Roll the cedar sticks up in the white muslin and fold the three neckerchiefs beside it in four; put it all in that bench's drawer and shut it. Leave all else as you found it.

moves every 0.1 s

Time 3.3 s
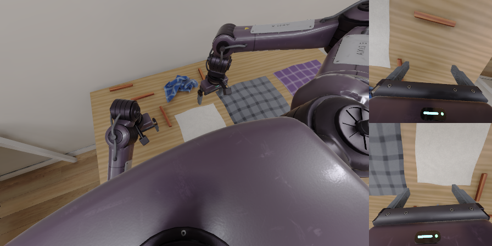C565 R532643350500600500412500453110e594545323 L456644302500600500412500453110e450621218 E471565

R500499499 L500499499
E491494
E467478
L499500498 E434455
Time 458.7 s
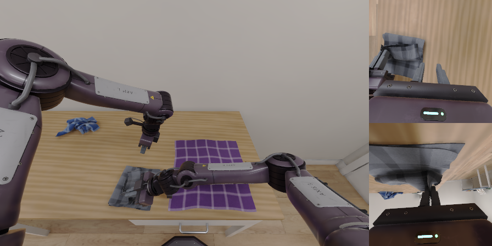C545 R441652299416555500500500400004e572594293 L452637342465593495508508599030e436527304 E500545

R500498499 L487501497498510489500e459503493
R499498499 L487501497499510488500e458506491
R500497499 L488500497498510488500e459508489
L488500497498510488500e460511487
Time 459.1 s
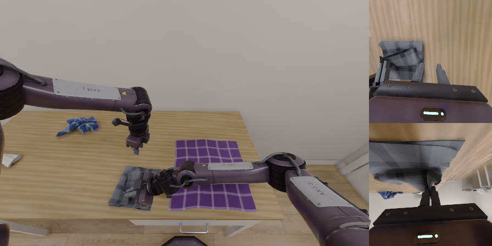C545 R441652299416555500500500400004e572594293 L446637341482598497525508596030e417529299 E500545

R501498499 L488500496499510488500e463513486
R500498499 L488500496499511488500e465513484
R500497498 L488500496498511488500e471513485
L488500496498510489500e475511485
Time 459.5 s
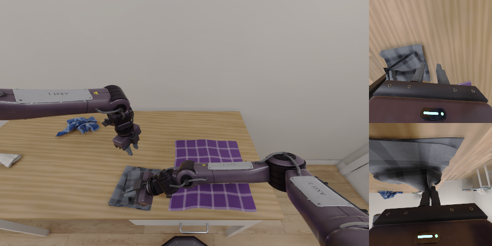C545 R441651299416555500500500400004e573594293 L441638340499600496542504591030e401534292 E500545

R501498499 L489499496499510489500e477513485
R501497499 L489500496499510488500e479513485
R500497499 L489500495499511488500e482512486
R500497499 L490501493501511489500e483512485
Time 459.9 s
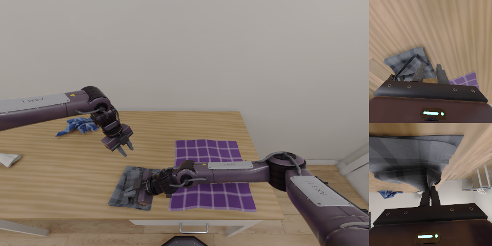C545 R441650299416555500500500400004e573594293 L435638339516598493556496582030e391539285 E500545

R500497499500500501500 L491503491503511490500e484513484
R500497499 L492504490504512490500e484511483
R500497499 L494504490505511490500
R500497499501500501500 L494505490505511491500
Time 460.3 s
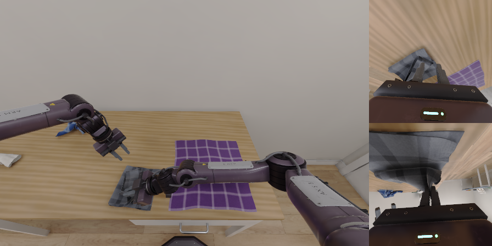C545 R440649299416554500500500400004e573594294 L432640335530595495568482571030e383544276 E500545

R500497498 L493505488505512491500
R500497498 L494505489506511490500
R500497499 L494505489506511490500
R500497499500500501500 L493505488505511491500e492510487
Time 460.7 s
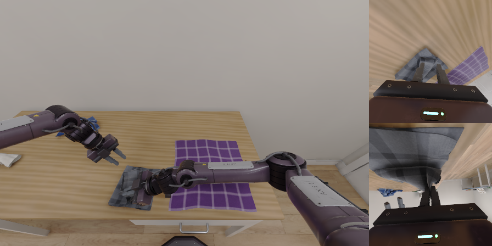C545 R440648298415553500500500400004e573594294 L429643330543590496576466555030e378547268 E500545

R500497499 L493504489505511491500e494511489
R500497499 L494504489505511491500
R500496499500500501500 L494504489506511491500
R500496499 L493504488506511490500
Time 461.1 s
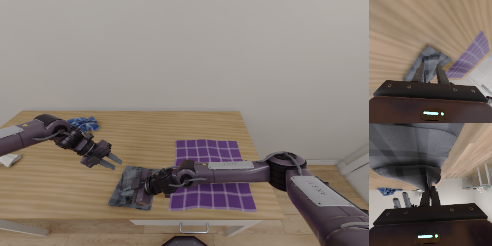C545 R440647298415552500500500400004e573594294 L425645326555583495578451538030e375551263 E500545

R500497499 L493504488505512490500
R499497499500500501500 L494504488505512491503
R500497499 L496505487505511491500
R500498499 L498506487505509492500
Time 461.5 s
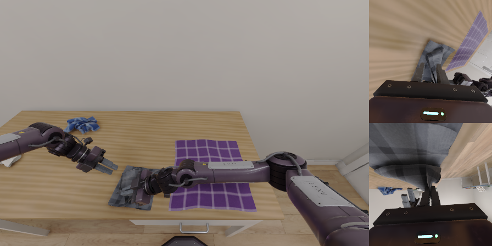C545 R439646298414552500500500400004e573594294 L423647321564576491576439523030e374552261 E500545

R500498499 L504508485505507493500
L509509484505505495500
L511509486504504496500
L509506489503503497500
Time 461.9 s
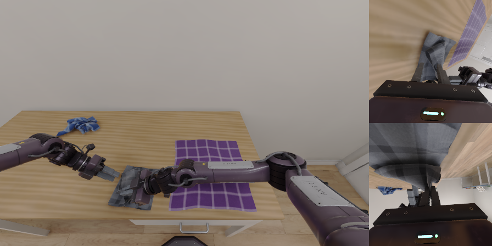C545 R439646298414552500500500400004e573594294 L426652315570570490571430510033e373554259 E500545

R501499499 L505503494
L502500498
hold
L501499499
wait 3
R502499499
hold
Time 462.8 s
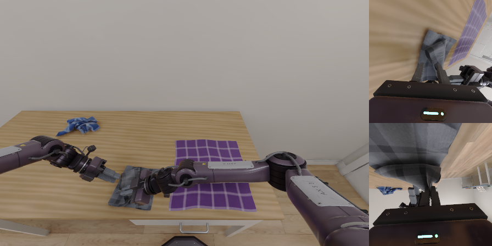C545 R439646298414552500500500400004e573594294 L426653314571570490571430510033e373555258 E500545

R501499499
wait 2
R501499499
R501498499 L501499500500499499500
R501497500 L501499501499497498503
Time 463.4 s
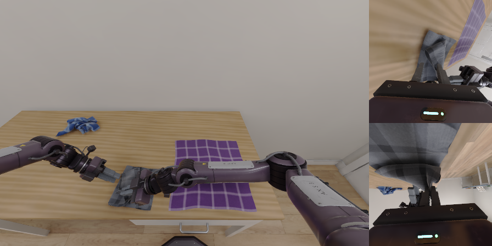C545 R439645298414552500500500400004e573593294 L426653314572569490570429511033e373555258 E500545

R501497500500500501500 L501499501499495496500
R501496500 L501499502499495495506
R500496500 L501499503498494495500
R500496500 L501499503498494495500
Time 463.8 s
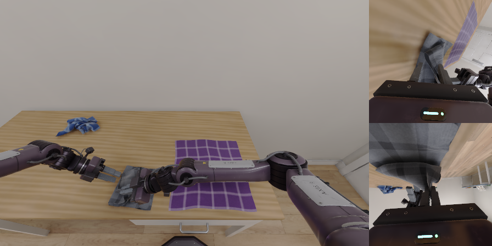C545 R439644299414551500500500400004e573593294 L426653316577563495563425518039e373556257 E500545

R501496500500500501500 L501499503498494495500
R501496500 L501499503498494495503
R501497500 L501499502499496496500
R501497500 L502499501500497497500
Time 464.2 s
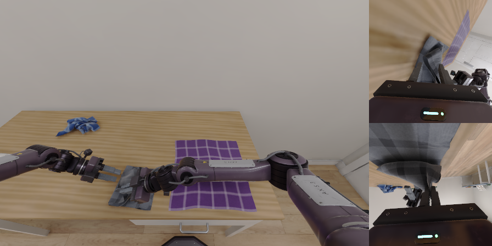C545 R439643299414550500500500400004e574593294 L426653318581558499556421525042e373558256 E500545

L505499500
R501499499 L508499499
L512499499
L514500499
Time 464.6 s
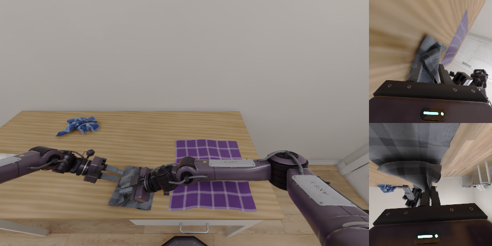C545 R439643299414550500500500400004e574593294 L430653318582557500555421525042e373558256 E500545

L514500499
L514499499
L512499499
L510499499
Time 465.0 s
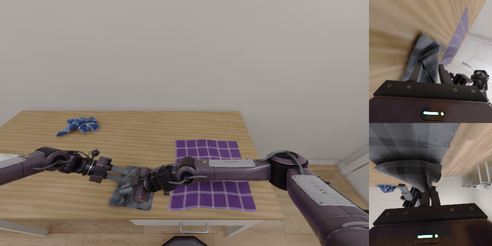C545 R439643299414550500500500400004e573593294 L435653318582557500555421525042e373559257 E500545

L506499499
hold
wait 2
L501499499500500500497
L503499499
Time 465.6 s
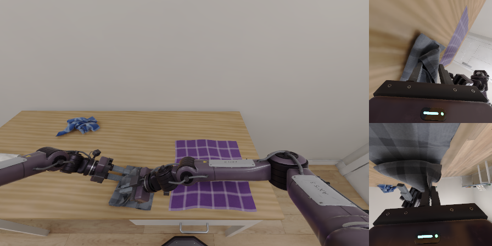C545 R439643299414550500500500400004e573593294 L436653318582557500555421525042e373559257 E500545

L504499499
L505499499
L505498499
L503498499500500500497
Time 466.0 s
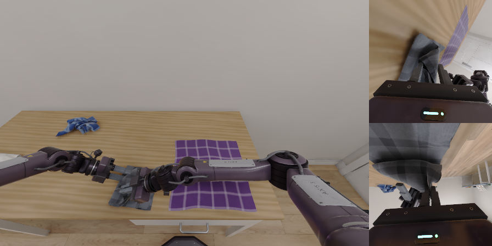C545 R439643299414550500500500400004e573593294 L438653318582557500555421525036e373559257 E500545

hold
L501499499
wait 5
L500500499500500501495
L500501498
L500501498500500500500
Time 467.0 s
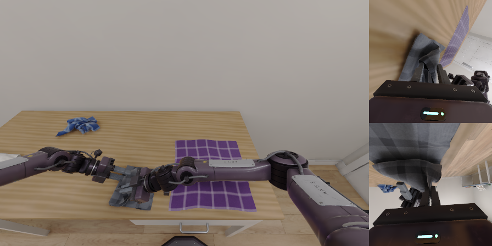C545 R439643299414550500500500400004e573593294 L438653317582558500556421526034e373559257 E500545

L500501498
L500501499500500500495
L499501499
L500500499500500500495
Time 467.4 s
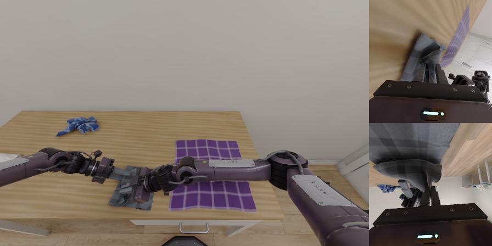C545 R439643299414550500500500400004e573593294 L437654317582557500556421526021e373559257 E500545

L500500498
L500499499500500500495
hold
L501499499500500500495
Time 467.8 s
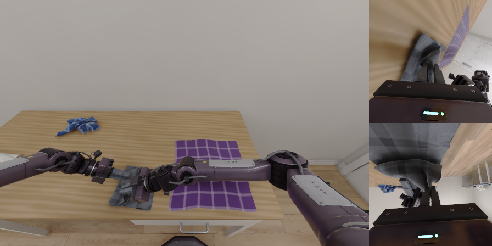C545 R439643299414550500500500400004e573593294 L437654317582557500555421526012e373559257 E500545

hold
L501499499500500500497
hold
L501499499501500501497
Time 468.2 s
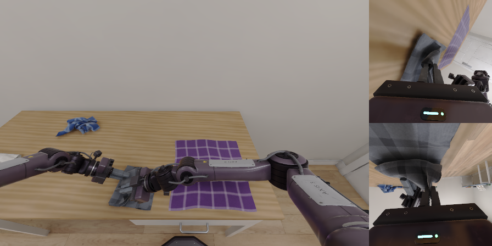C545 R439643299414550500500500400004e573593294 L437654317582557499555421526011e373559257 E500545

hold
L501499499500500500497
hold
hold
L501499499501501501500
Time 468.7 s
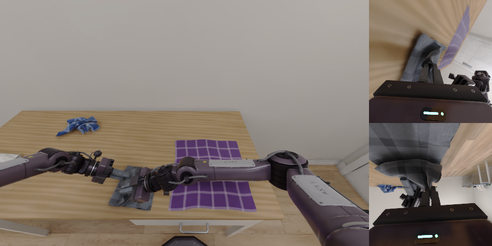C545 R439643299414550500500500400004e573593294 L437654317582557500556421526010e373559257 E500545

R501500499 L502498499502502503500
R502501498500500501500 L503497499502502504500
R502502498 L503497499502502504500
R502502499 L503497498502503504500
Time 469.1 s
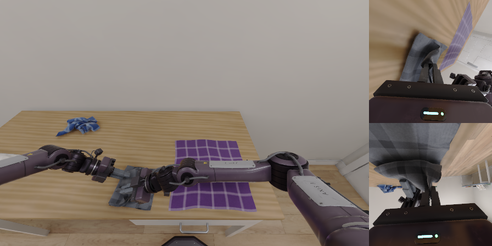C545 R439644299413550500500500400004e574593294 L438653317578562499561424521010e373558257 E500545

R502502499 L502496499502503504500
R502502499 L502497499502503504500
R502502499 L503497499502503504500
L503497499502503504500
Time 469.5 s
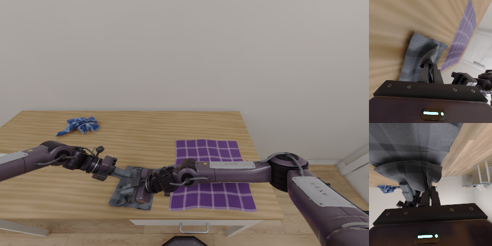C545 R439645299413550500500500400004e574594293 L439652317574567497566427516010e373557257 E500545

R502501498500500501500 L503497498502503504500
R502502498 L503496499503503504500
R502502499 L502496499502503504500
R502502499 L502497499502503504500
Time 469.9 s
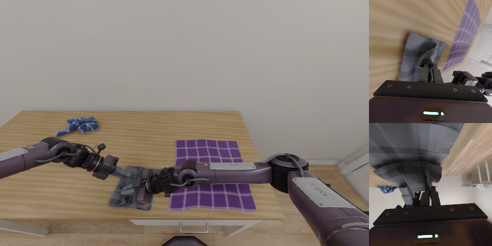C545 R440646299413549500500500400004e574594293 L439651317570571496571431510010e373556258 E500545

R502502499 L503497499502503503500
R502502499 L503497499502502504500
L503497499502502504500
R502501499 L502497499502503503500
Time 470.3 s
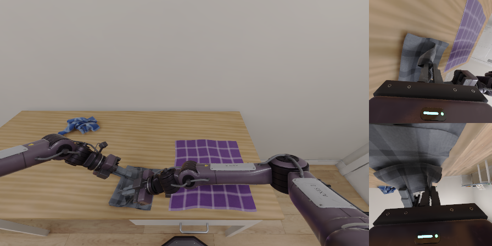C545 R440647299413549500500500400004e575595292 L440650317566575496575434505010e373555258 E500545

L502497499502503503500
R501501499500500501500
hold
L501499499
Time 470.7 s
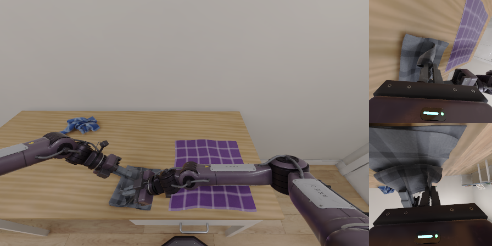C545 R440647299412548500500500400004e575595292 L440650317564576495577436503010e373555258 E500545

hold
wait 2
L502499499500500502500
R502500499 L504499499499500504500
R502500498 L506498499498501507500
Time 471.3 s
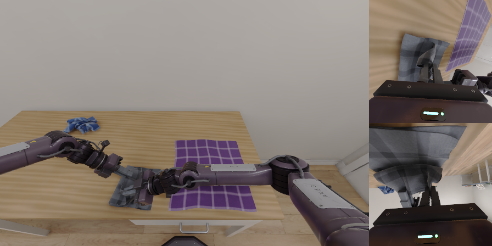C545 R441647299412548500500500400004e575595292 L441650317561579494579439504010e373555259 E500545

R503501498 L507498499497502508500
R503501498500500501500 L507498500496501509500
R502501498 L507498499496501509500
R502501498500500501500 L507498499497502509500
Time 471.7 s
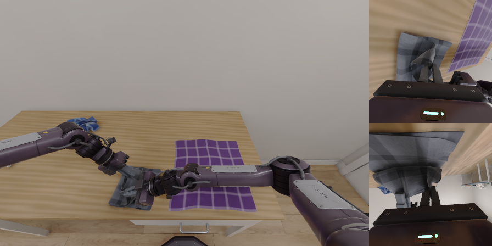C545 R441648298412548500500500400004e575596291 L444649317551585489586449505010e376553265 E500545

R502501498 L507498499497502509500
R503501497500500501500 L507498499496501509500
R503501498 L507498500496501509500
R503502498 L507497500497501509500
